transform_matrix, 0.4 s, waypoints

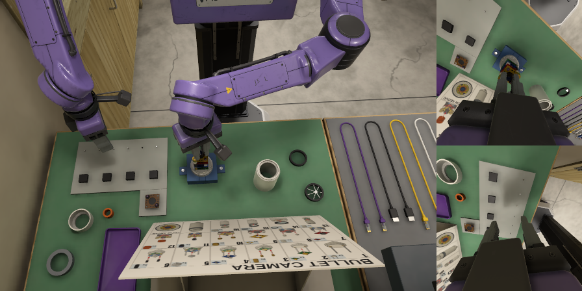R 440 -346 122, 0 0 -100, -93 -36 0, 50. L 491 -110 117, 0 0 -100, -40 92 0, 13. Base. Camera 833 -86 796, -46 3 -89, 6 100 0
right matrix: 0.356 -0.934 0.003 0.440 -0.934 -0.356 -0.001 -0.346 0.002 -0.002 -1.000 0.122; gripper: 0.050
left matrix: -0.915 -0.402 -0.003 0.491 -0.402 0.915 0.001 -0.110 0.002 0.002 -1.000 0.117; gripper: 0.013
base: 0.000 0.000 0.000

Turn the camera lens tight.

left matrix: -0.829 0.559 0.000 0.491 0.559 0.829 0.004 -0.110 0.002 0.003 -1.000 0.116; gripper: 0.008
